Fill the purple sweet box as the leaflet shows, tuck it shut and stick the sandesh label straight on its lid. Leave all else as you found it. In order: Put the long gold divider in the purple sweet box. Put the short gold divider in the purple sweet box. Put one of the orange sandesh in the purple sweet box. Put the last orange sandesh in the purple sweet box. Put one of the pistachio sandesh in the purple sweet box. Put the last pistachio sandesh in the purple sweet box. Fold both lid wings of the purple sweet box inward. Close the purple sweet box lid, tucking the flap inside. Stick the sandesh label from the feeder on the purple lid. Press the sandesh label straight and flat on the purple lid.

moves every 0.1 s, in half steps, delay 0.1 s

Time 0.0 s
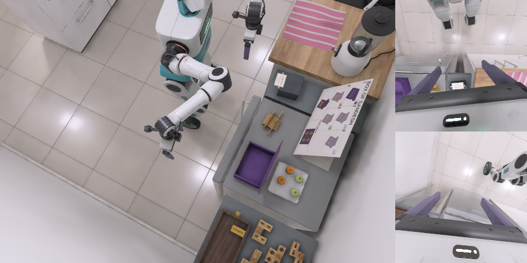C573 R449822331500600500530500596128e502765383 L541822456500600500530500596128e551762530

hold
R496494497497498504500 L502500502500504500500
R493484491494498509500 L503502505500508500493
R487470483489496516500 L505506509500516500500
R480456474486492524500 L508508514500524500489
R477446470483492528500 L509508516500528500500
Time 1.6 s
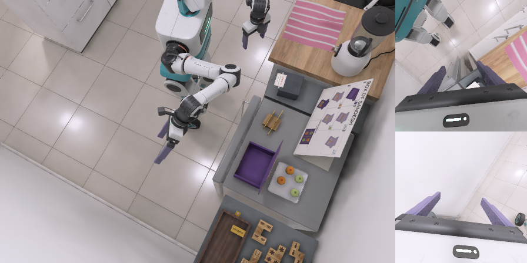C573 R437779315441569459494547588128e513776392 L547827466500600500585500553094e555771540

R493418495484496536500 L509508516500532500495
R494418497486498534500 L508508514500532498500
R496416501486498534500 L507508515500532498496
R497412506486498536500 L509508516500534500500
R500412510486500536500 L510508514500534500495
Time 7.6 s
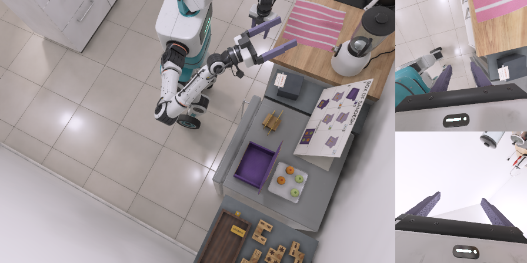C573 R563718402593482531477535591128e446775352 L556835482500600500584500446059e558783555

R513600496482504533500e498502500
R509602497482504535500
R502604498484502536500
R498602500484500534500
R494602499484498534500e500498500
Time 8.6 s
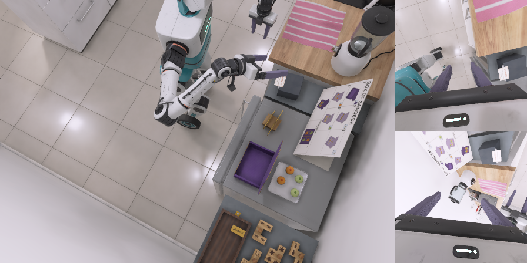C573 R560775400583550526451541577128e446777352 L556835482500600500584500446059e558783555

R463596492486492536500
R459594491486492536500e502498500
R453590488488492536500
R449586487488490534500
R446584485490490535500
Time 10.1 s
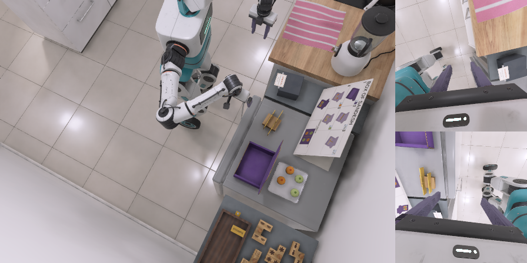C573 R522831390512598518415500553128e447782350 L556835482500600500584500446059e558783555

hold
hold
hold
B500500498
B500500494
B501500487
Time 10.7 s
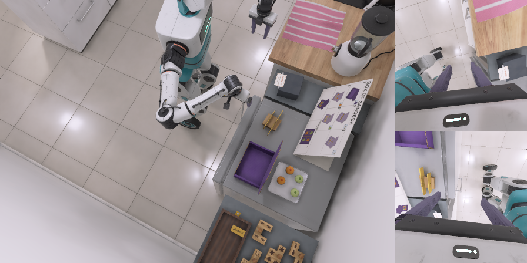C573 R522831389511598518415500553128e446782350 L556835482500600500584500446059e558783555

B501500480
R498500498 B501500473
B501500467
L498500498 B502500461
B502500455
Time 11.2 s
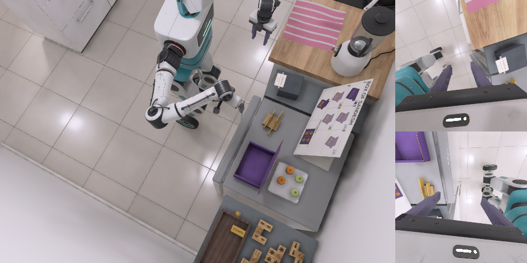C573 R512831383513598516421500561128e435782351 L555835471500600500579500438059e564783546

B503500449
R498500500 B503500443
B503500439
R500500500500502500500 B503500435
R500500500 B503499430
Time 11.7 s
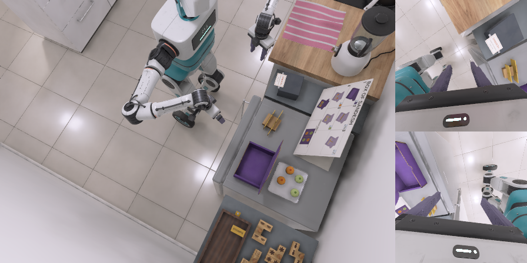C573 R490831372516598513436500577128e409782357 L551835449500600500564500423059e574783521

B503499427
B503500424
B504500421
L500500500 B504500419
R498500500 B504500419
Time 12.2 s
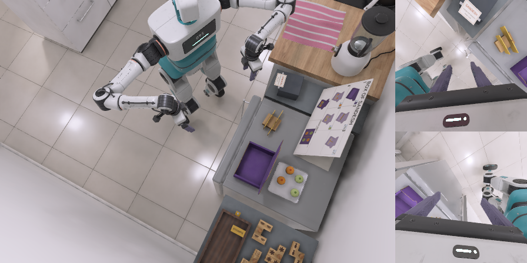C573 R457831365520598508462500592128e375782374 L537835422500600500538501408059e581783485

B503500418
B504499417
B504499417
B504500419
B503500421
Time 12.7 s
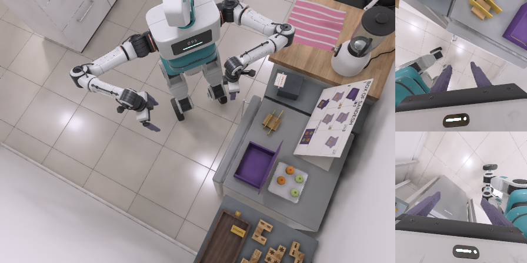C573 R419831369521598501493500600128e345783404 L514835397500600501507501400059e575783443

L502500502498500500500 B503500422
L500500500 B503500425
B504500428
B504500432
B503500436
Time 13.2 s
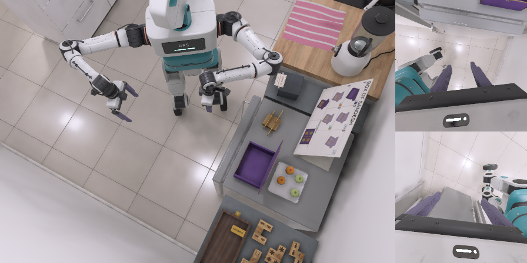C573 R389831383521598495522500598128e327783438 L487835383500600500478500402059e559783409

B502499440
R502500500 B502499445
B502500451
L502500500 B502500457
B502500463
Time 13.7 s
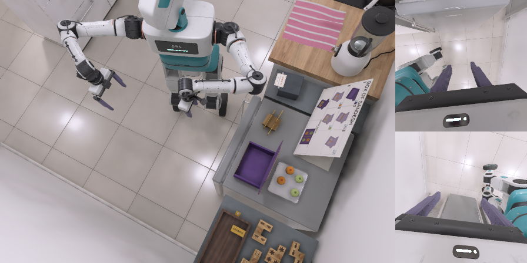C573 R369831399519598491542500591128e321783467 L465835378500600500458500409059e540783387

B502500469
R500500498 B501500476
B501500482
R502500498502498500500 L502500500 B500500489
B501500496
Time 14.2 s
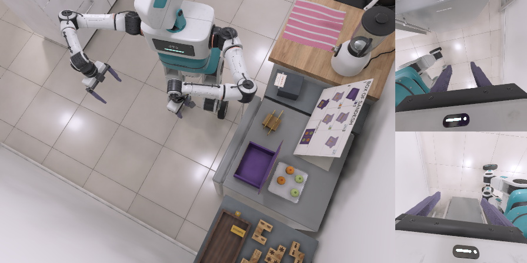C573 R362831407518598489551500586128e320782481 L455835377500600500449500414059e529783378

R500500500500500500500 B505500500
B513500500
B523500500
B533500500
B542500500
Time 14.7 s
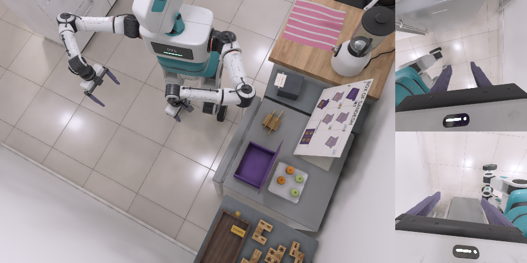C573 R360831400518598489550500586128e318782476 L453835370500600499449499414059e527783372

B549500500
B555500500
L500500498 B560500501
B563500501
B566500500
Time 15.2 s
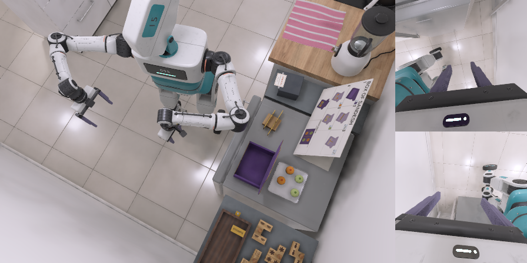C573 R352831371518598489550500586128e311782449 L445835341500600500449500414059e520783345

B567500500
B567500501
B565500501
B562500500
B558500500
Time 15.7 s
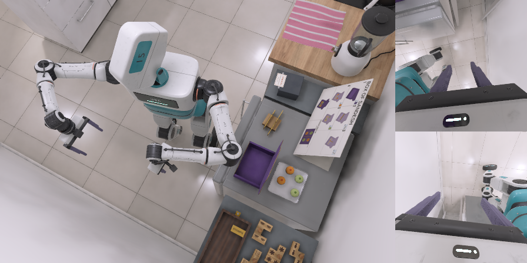C573 R342831335518598490550500587128e301782413 L436835305500600500450500414059e510783310

B553500500
B546500500
B537500501
B529500501
B520500500
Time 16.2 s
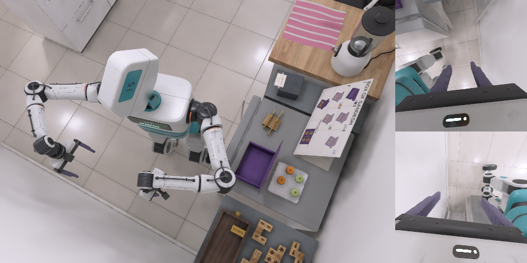C573 R336831310518598490550500587128e294782386 L429835280500600500450500414059e503783283

B510500500
B503500501
B500500506
B500500513
B501500520
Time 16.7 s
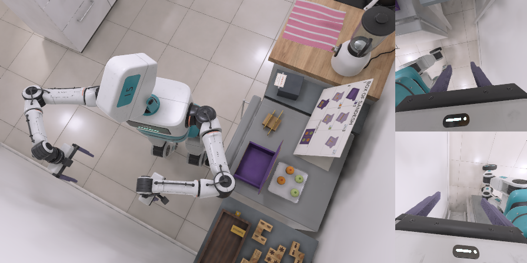C573 R335831306518598490549500587128e293782380 L430835277500600500451500413059e502783278

B502501526
B503501532
R502500498 L502500500 B503500538
L502500500500498500500 B503500544
L500500500 B504500549
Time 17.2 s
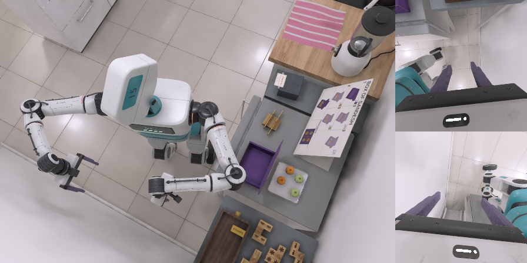C573 R344831295519598492540500592128e293782364 L440835276500600500460500408059e513783286

B504500554
B504500560
L502500500 B504500564
B504500568
B505500572
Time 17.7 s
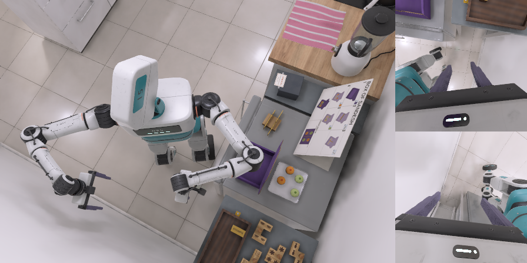C573 R366831274521598497516500599128e300782332 L465835280500600500484500401059e531783304

B505501575
R502500498 B505501577
B505500580
B505500582
B506500582
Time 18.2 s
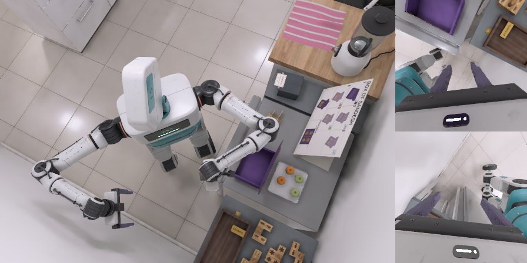C573 R400831257521598503486500599128e319782294 L493835292500600500514500401059e549783334

B506501582
B506501583
B505500583
B505500582
B505500580
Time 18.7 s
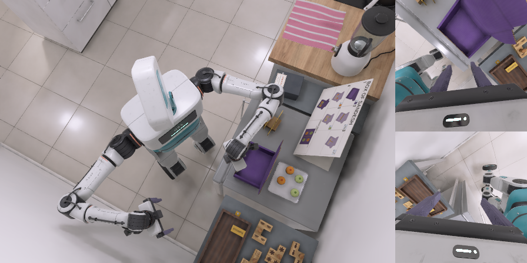C573 R440831251519598510456500590128e352782260 L517835313500600500545500410059e557783371

B505501578
B505501575
B505500572
B505500569
B504500565
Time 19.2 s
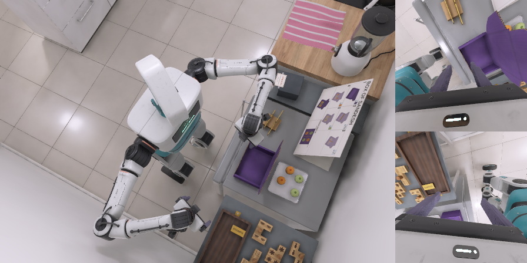C573 R477831257515598514432500573128e390782240 L532835338500600500569500427059e554783406

B504500560
R498498500 B504500555
B503500550
B503500545
B503500539
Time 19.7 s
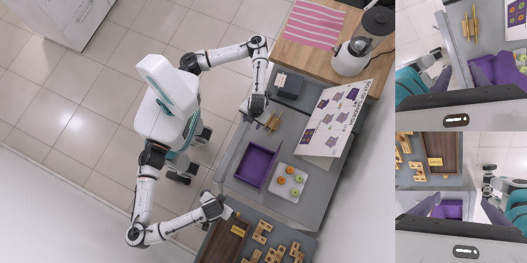C573 R500831267512598517419500558128e422782232 L538835357500600500582500442059e545783430

L500500498 B502500533
B501500527
R498500500 B501500520
B501500514
R498500498 B501500507
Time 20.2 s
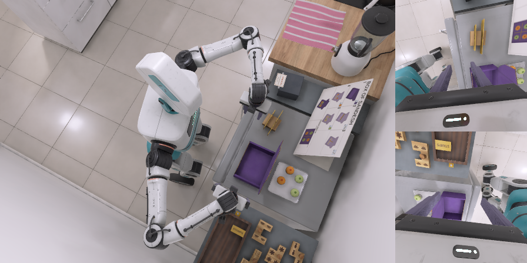C573 R513831275510598518412500548128e440782231 L540835369500600500588500453059e537783442

hold
L498500498
hold
hold
hold
L514510500500502500491
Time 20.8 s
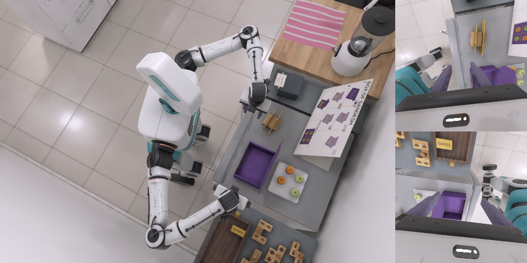C573 R514831275510598519412500547128e441782231 L540835370500600500589500453059e537783443

L533524500500502500470
L553540501500504500500
L569550502500506500465
L579558501500506500500
L583560500500508500500
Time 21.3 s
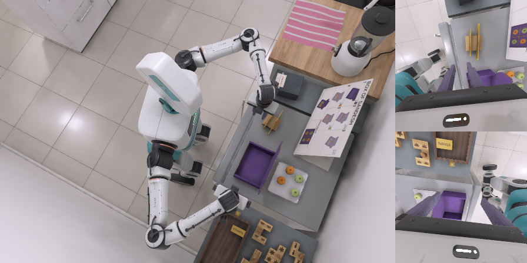C573 R514831275510598519412500547128e441782231 L551843370500600500587500451025e538788443

L581558500500508498500
L573554500498506498500e505518483
L555540499498504498500
L538524501
L518512499500502498500
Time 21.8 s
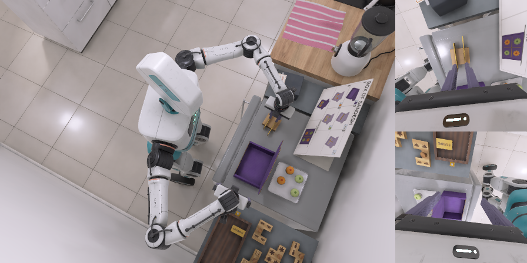C573 R514831275510598519412500547128e441782231 L571857371499600500584501446024e539795438

L506504499
hold
hold
L502512500
L506526501498502500500
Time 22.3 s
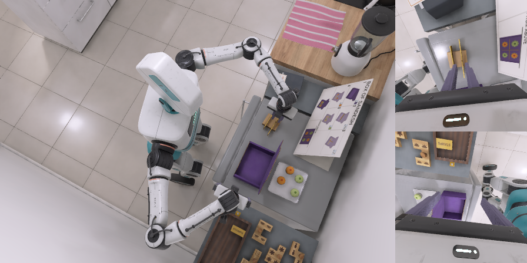C573 R514831275510598519412500547128e441782231 L573859370500600500583500445024e539796437

L508542501
L508552499
L504552499500502500500
L502546500
L500536500
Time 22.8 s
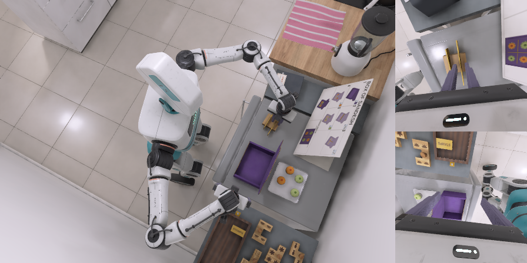C573 R514831275510598519412500547128e441782231 L575872371500600500582500443024e540802437

L500526500
L500512500
L500504500
hold
L500500500500500498476
hold
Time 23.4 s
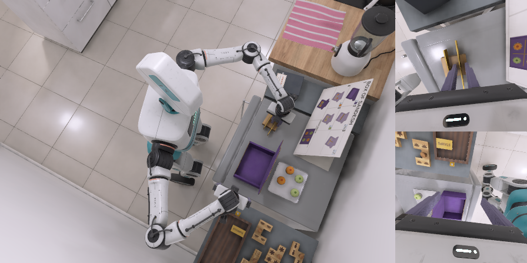C573 R514831275510598519412500547128e441782231 L575876371500600500582500443024e539805437

L500500500500500500500
hold
hold
hold
hold
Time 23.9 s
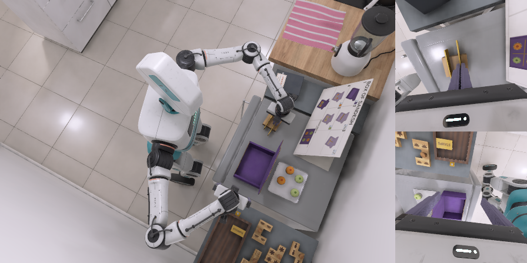C573 R514831275510598519412500547128e441782231 L575876371500600500582500443002e539805437

hold
hold
hold
hold
L500484500
